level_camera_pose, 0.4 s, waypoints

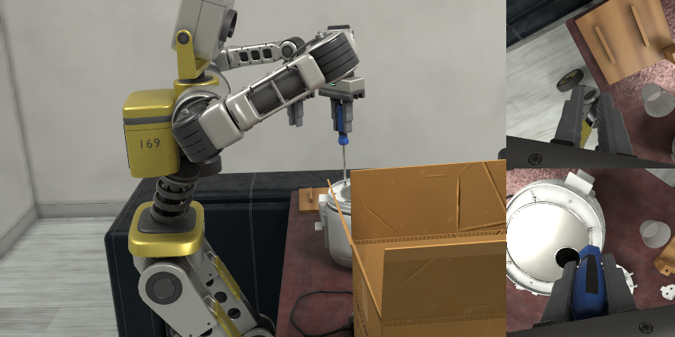R 180 497 1673, 1 100 -3, -60 3 80, 24. L 83 574 2014, -1 100 0, 72 0 -70, 15. Base. Camera 817, -2 33 94, 100 7 0
R545624668501600497440503580024 L521644753499600500572500430015 B500500500

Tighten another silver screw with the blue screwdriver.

R546626669499600497524503597000
